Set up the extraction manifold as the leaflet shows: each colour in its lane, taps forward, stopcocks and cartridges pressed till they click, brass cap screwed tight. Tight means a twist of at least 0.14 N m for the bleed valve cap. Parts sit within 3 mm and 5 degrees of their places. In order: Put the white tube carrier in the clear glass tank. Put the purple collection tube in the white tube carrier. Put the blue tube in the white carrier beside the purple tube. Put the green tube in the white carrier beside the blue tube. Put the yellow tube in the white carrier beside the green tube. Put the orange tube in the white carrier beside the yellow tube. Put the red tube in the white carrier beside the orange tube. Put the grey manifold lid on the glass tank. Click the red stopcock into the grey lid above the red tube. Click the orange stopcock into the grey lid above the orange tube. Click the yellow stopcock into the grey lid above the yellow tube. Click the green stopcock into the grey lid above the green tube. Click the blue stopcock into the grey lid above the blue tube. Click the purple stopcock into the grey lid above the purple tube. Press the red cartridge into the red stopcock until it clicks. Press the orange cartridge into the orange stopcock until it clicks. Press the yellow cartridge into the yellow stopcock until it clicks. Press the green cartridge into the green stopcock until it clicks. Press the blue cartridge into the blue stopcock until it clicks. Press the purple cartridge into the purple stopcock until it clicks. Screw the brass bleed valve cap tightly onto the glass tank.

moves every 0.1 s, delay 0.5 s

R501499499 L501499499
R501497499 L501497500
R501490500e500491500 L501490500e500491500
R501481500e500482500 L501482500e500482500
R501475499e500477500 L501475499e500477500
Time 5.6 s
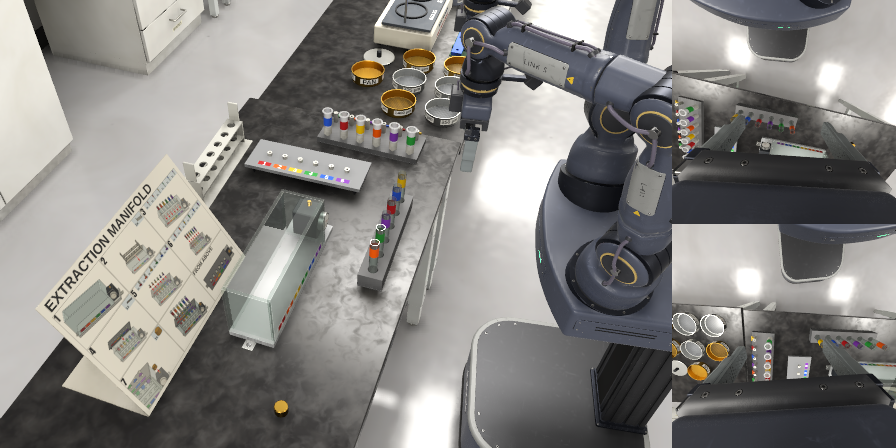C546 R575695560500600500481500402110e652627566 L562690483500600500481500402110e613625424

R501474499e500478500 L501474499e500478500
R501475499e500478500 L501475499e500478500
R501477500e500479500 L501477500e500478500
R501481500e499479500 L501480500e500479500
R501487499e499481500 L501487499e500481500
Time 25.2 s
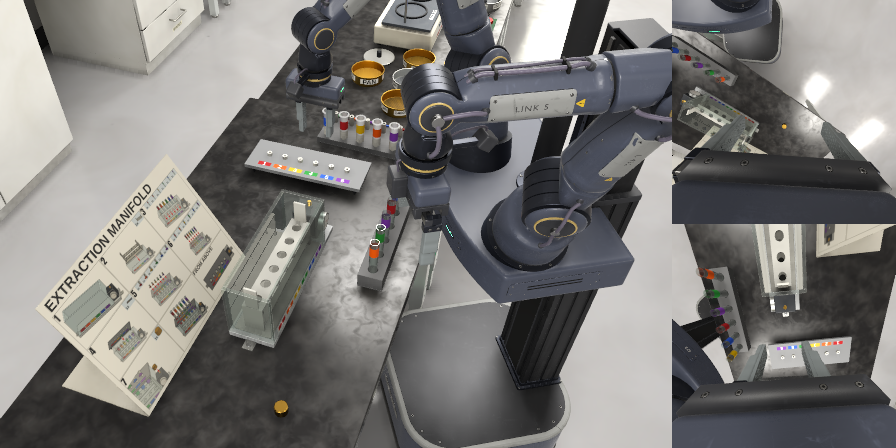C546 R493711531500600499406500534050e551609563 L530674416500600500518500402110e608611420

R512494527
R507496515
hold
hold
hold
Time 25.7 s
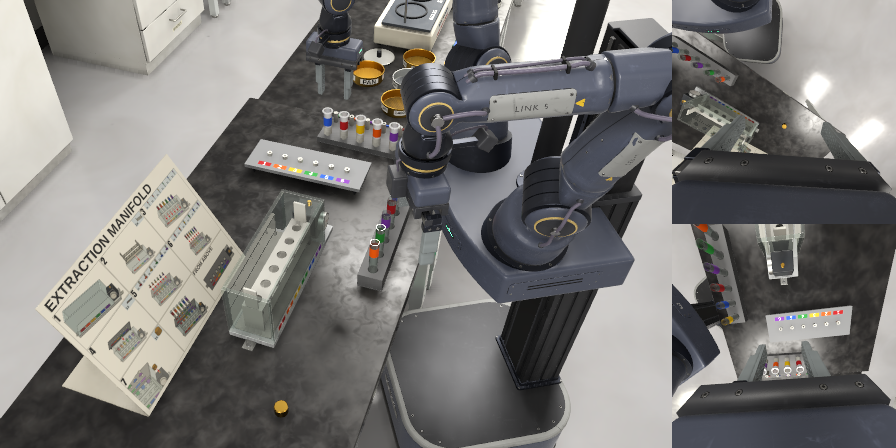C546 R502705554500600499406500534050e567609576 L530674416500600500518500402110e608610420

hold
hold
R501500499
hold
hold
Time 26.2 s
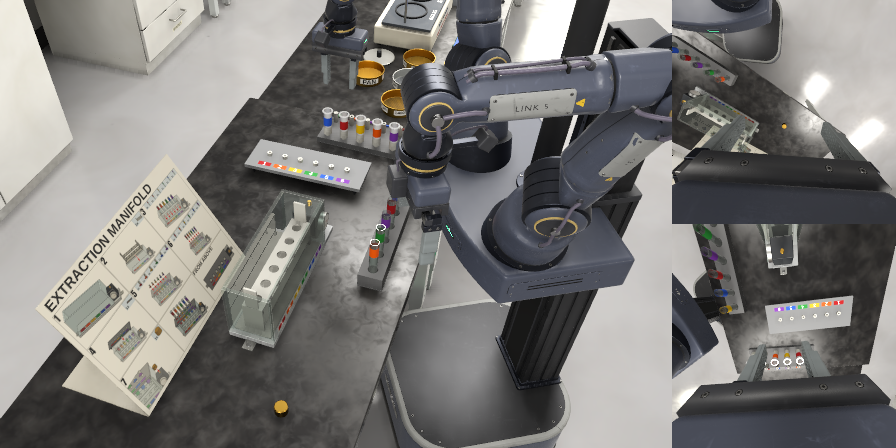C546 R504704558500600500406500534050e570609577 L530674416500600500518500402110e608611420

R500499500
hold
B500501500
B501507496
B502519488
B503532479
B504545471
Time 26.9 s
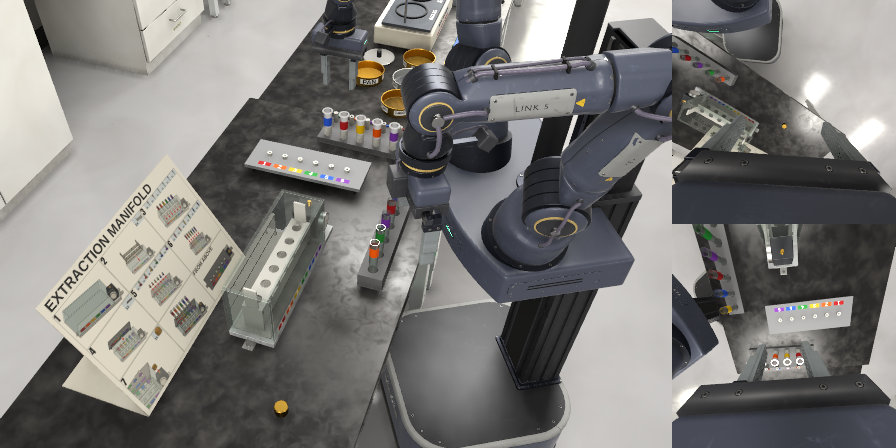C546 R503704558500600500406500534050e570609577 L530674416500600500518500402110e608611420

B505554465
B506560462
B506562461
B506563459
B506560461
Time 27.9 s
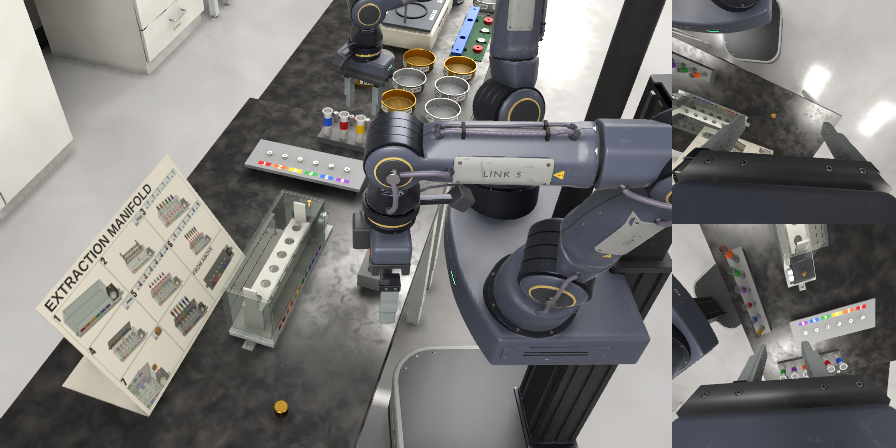C546 R517704531500600500415500552050e586609537 L515674386500600500498500400110e592611376

hold
hold
hold
hold
hold
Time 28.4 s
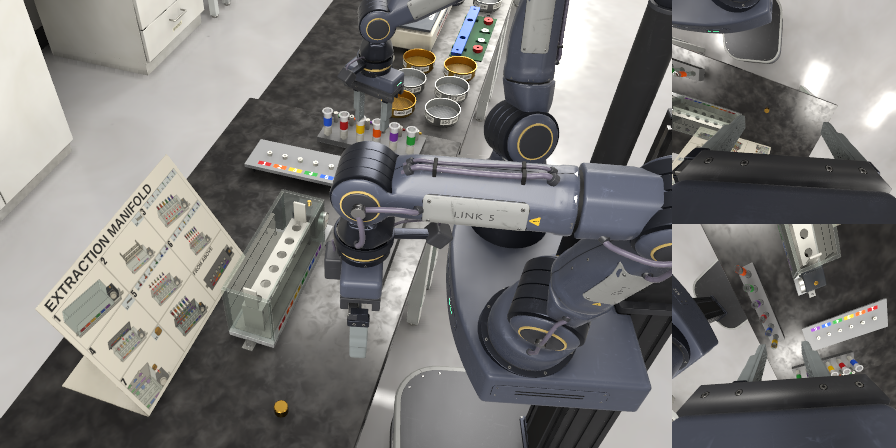C546 R520704522500600500418500557050e589609523 L509674378500600500491500400110e585611362

hold
R504508493500497500485 L502491498
R507517485500495500500 L503483494
R511526477500492500500 L505482484
R512532473500490501500 L508489473
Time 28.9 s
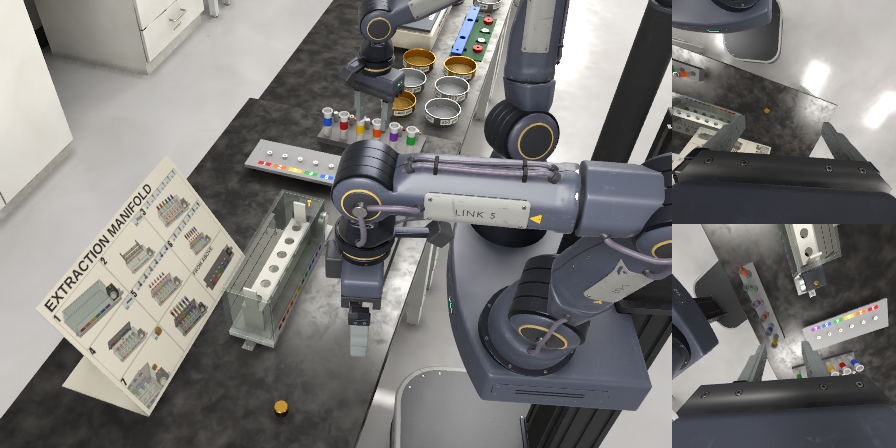C546 R520704522500600500418500557050e589609523 L509674378500600500492500400110e585611363

R513536471500489501500 L512496463
R513538471500490500500 L514501456
R512537474500491500500 L514505454
R510537477500492500500 L514508454
R507536485500495500500 L514510455
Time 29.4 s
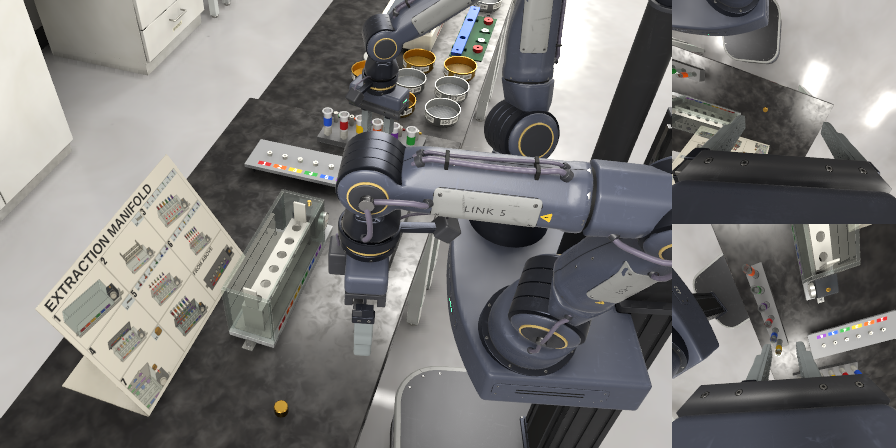C546 R524715514500600500412500548035e585609523 L510668372500600500492500400110e588611362

R504534494 L513511458
R502528499499499501500 L510509468
R501522500 L508506478
R501513501 L505502488
hold
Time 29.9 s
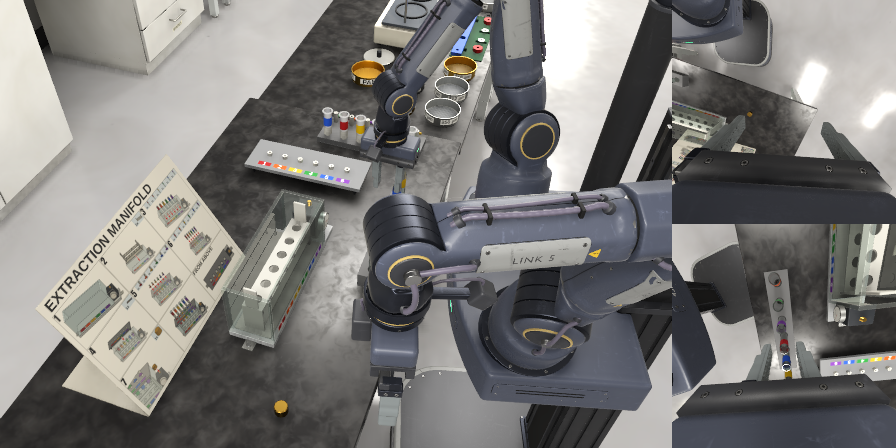C546 R529735501500600501406500534035e567610516 L517671348500600501492500400110e594612362

hold
hold
hold
hold
L501500501
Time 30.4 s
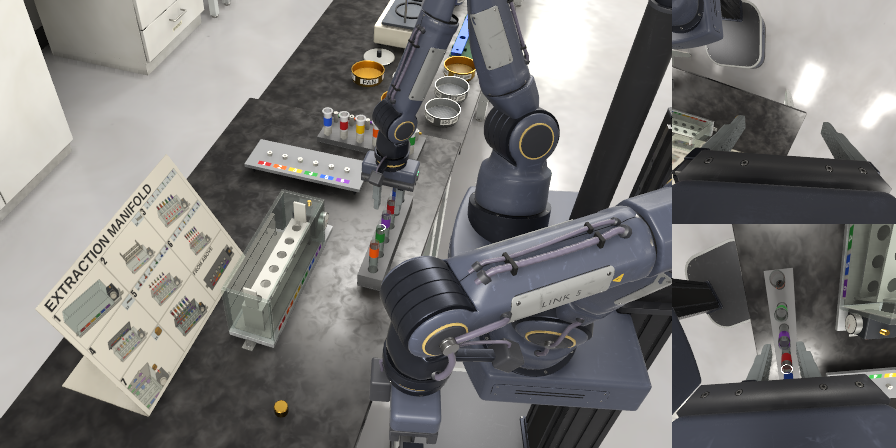C546 R529745501500600500406500533035e555613513 L520674337500600500491500400110e594612362

L501500502
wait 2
L501499500
R501501500
R501510500
R501519501500500499500
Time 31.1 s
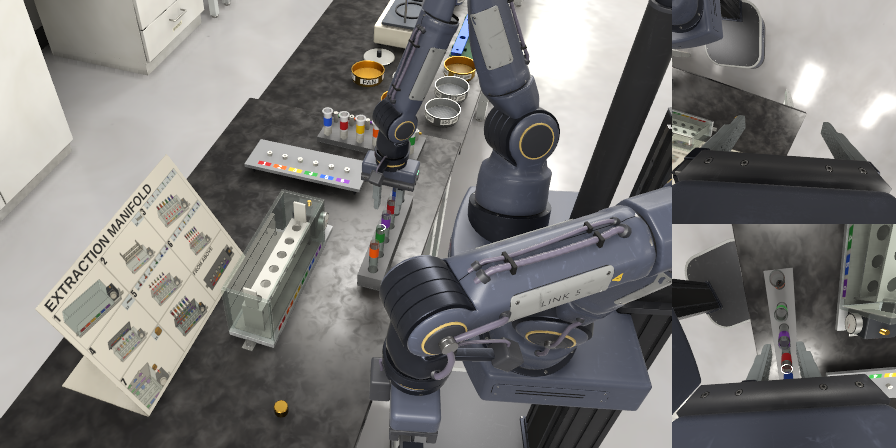C546 R529745501500600500406500533035e555613513 L520675337500600500492500400110e594612362

R501523501
R500520501500501500500
R501512500
R501504500
hold
R501499501500500500466
hold
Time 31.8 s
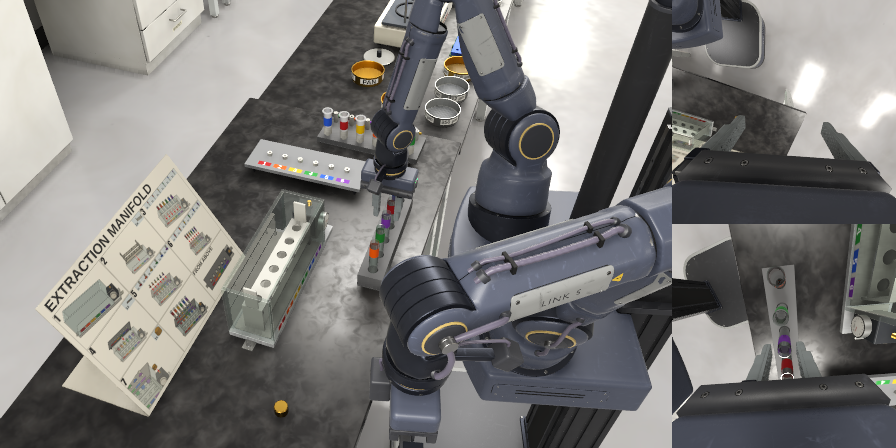C546 R529753501501600500406501533035e543619509 L520675337500600500492500400110e594612362

hold
hold
hold
hold
hold
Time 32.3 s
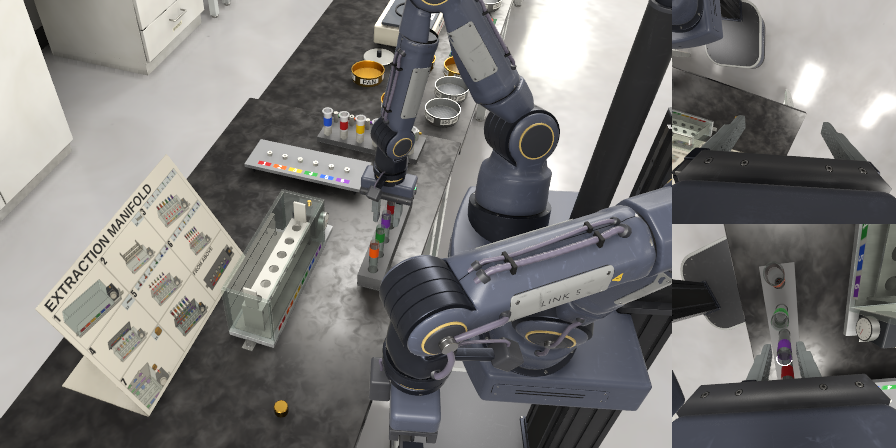C546 R529755501501600500406501534035e542619508 L520675337500600500492500400110e594612362

R501500500
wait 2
R501487500
R501473500
R501460501
R501453501
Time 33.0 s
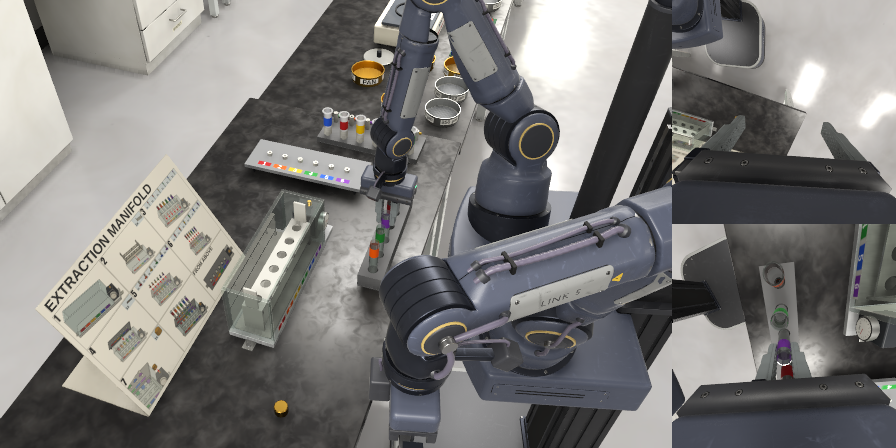C546 R529755501501600500406500534019e542619508 L520675337500600500492500400110e594612362

R501449501
R500452500
R493457500
R484464499
R470469499
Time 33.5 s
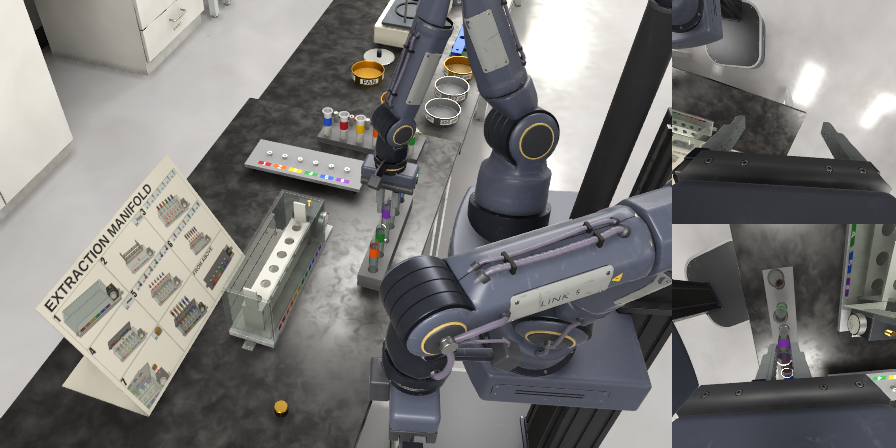C546 R529742501500600500406500534019e562611515 L520675337500600500492500400110e594612362

R459473499
R453478498
R450482498
R450487498
R450491499
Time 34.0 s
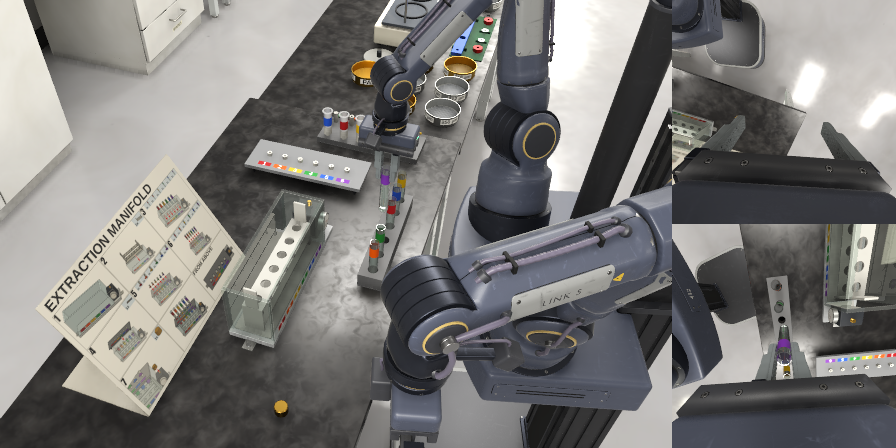C546 R524719501500600500406500534019e578608519 L520674337500600500492500400110e594612362

R451498499e461512491
R455504499e462515492
R467513499e469514493
R481521500e476512495
R492529500
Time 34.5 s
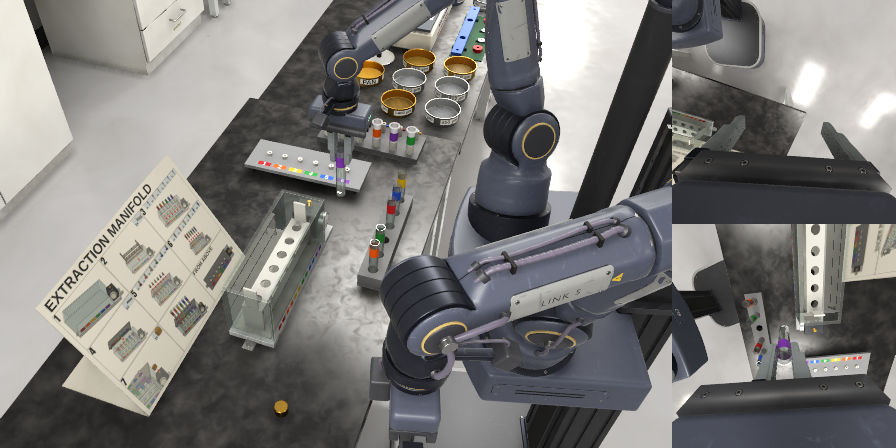C546 R498710500501600500406501534019e561611513 L520675337500600500492500400110e594612362

R499533501
R502531501
R502526501
R501514500
hold
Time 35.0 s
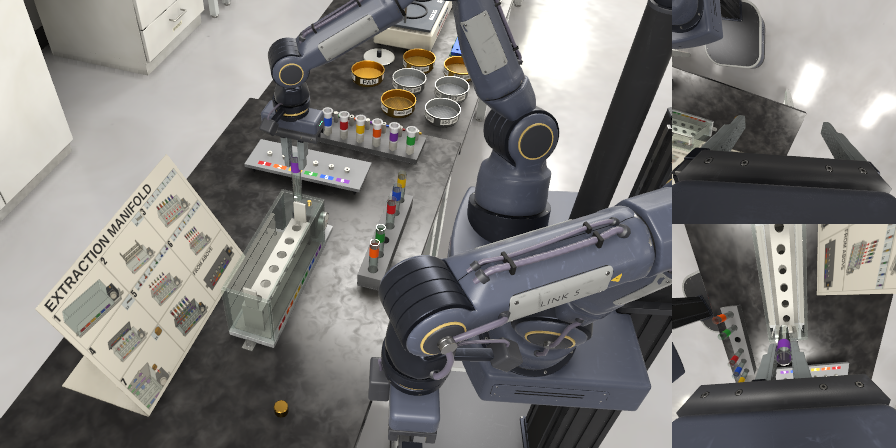C546 R480716499501600500406501534019e545618510 L520675337500600500492500400110e595612362

hold
R501499501
hold
hold
R501499501
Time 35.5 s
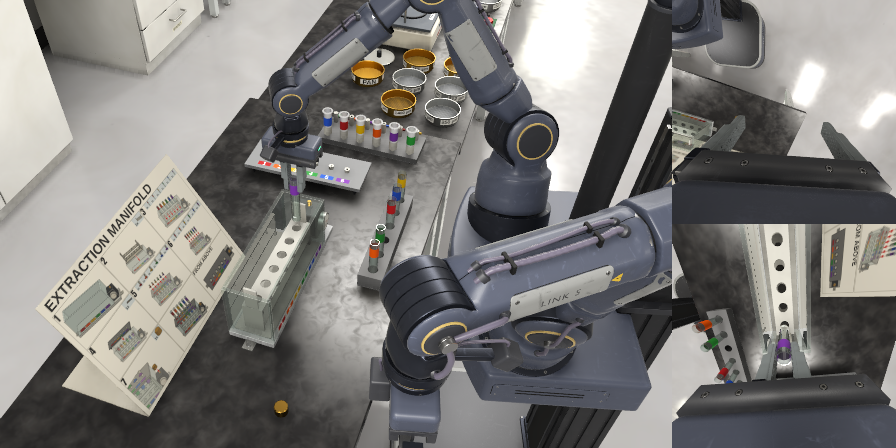C546 R480729499501600500406501534019e540621509 L520675337500600500492500400110e595612362

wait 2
R501511501
R501523501
R501532501500500501500
R501534501
R502533501
R501530500
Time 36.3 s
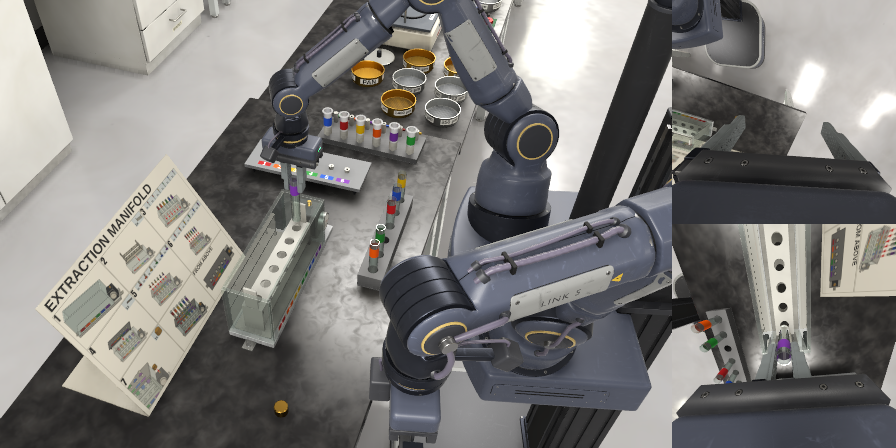C546 R480730499501600500406501534019e539622509 L520675337500600500492500400110e594612362

R501522500
R501515500
R501507501
hold
hold
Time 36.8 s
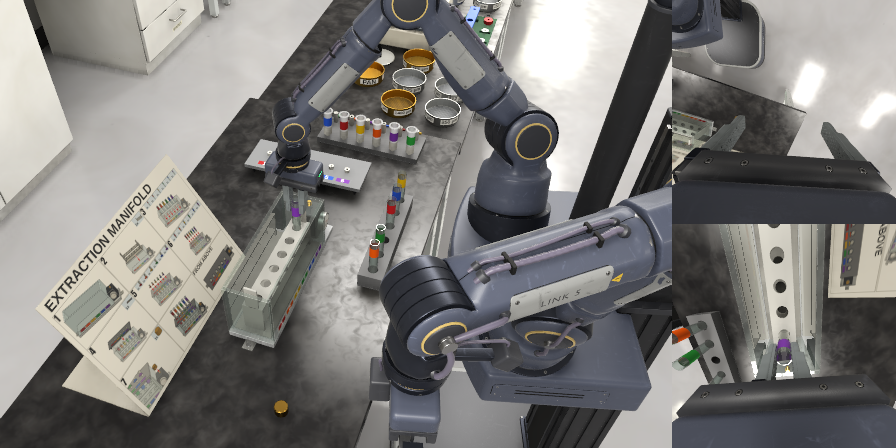C546 R480748500500600500406500534019e530629508 L520675337500600500492500400110e595612362

R501500500500500500510
hold
hold
hold
R501499501
hold
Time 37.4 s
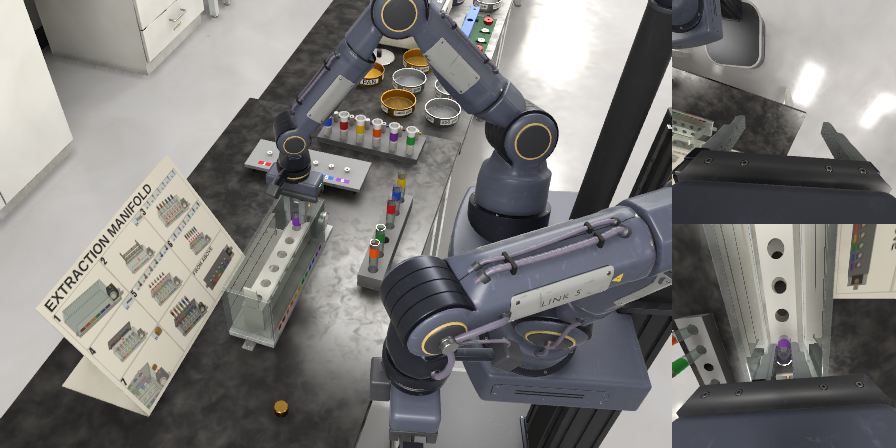C546 R480752500500600500406500534019e528631507 L520675337500600500492500400110e595612362

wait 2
R501487500
R501475500
R501466501e518484506
R503464502500500500506
R512469506
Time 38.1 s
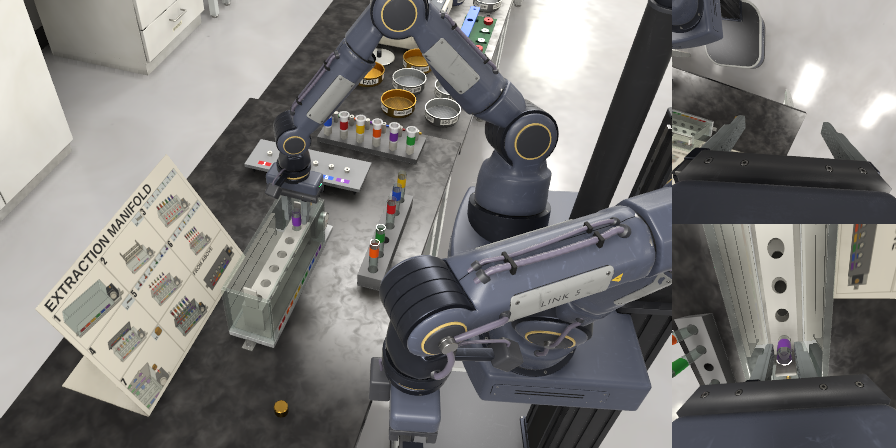C546 R480752500500600500406500534029e528631507 L520675337500600500492500400110e595612362

R524476509
R536482515
R544487518
R548491520
R549494520
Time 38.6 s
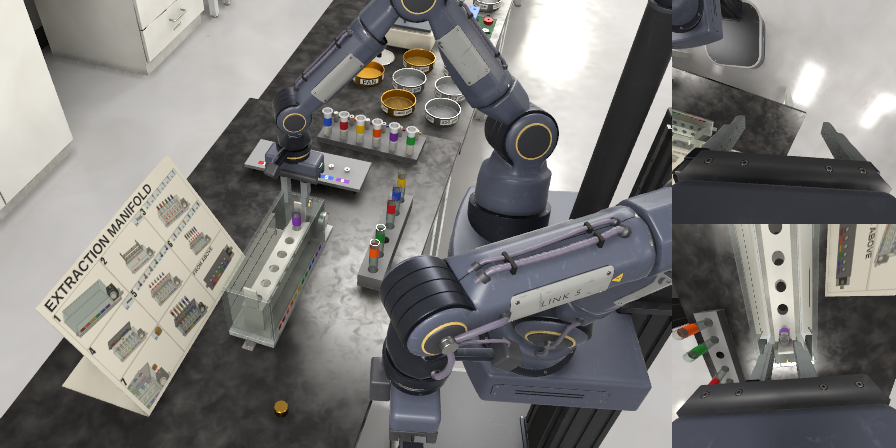C546 R482736501500600500406500534029e538623510 L520675337500600500492500400110e595612362

R549497521
R549500521500499499500
R548503520
R548505520
R545509519
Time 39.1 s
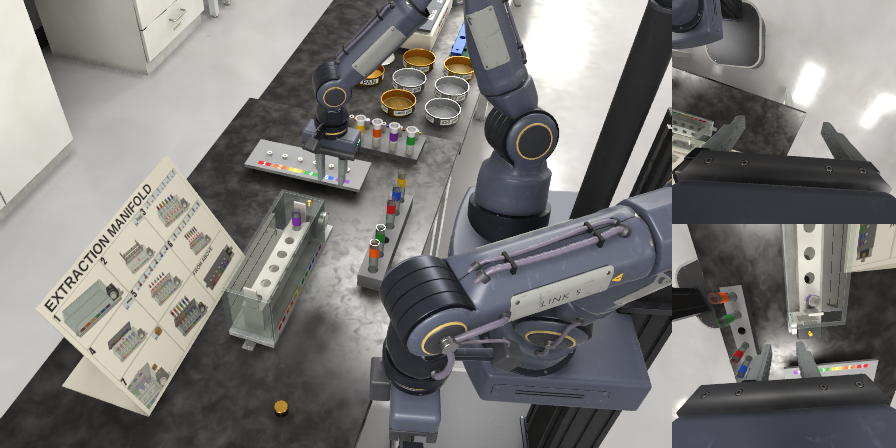C546 R504730509499600500406500534035e557613516 L520675337500600500492500400110e594612362

R540513517
R526519510
R514524505
R505525502
R502523501
